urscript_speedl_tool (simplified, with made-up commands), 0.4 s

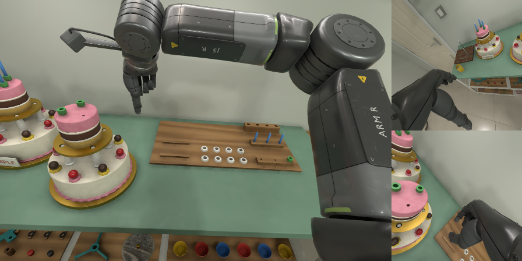R -131 246 429, -1 100 1, -33 -1 94, 16, tips 15 26 124, 15 69 126, 6 43 74, -10 40 66, -21 39 60. L -531 120 25, 0 100 0, 57 0 -82, 96, tips 15 12 123, 21 -106 124, 4 -106 125, -13 -107 122, -28 -104 102. Base. Head -35 30. Camera 476, 5 59 80, 100 -8 0

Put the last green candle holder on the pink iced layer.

right: speedl(in_tool([-0.278, -0.065, 0.091, 0.00, 0.00, 0.51]), a=5)
right: rq_move(214)
right: set_thumb([0.000, 0.000, 0.000])
right: set_index([0.000, 0.000, 0.000])
right: set_middle([0.000, 0.000, 0.000])
right: set_ring([0.000, 0.000, 0.000])
right: set_little([0.000, 0.000, 0.000])
left: speedl(in_tool([-0.001, -0.001, 0.001, 0.00, 0.00, 0.00]), a=5)
left: rq_move(0)
left: set_thumb([0.000, 0.000, 0.000])
left: set_index([0.000, 0.000, 0.000])
left: set_middle([0.000, 0.000, 0.000])
left: set_ring([0.000, 0.000, 0.000])
left: set_little([0.000, 0.000, 0.000])
set_base([0.000, 0.000, 0.000])
set_head([0.00, 0.00])
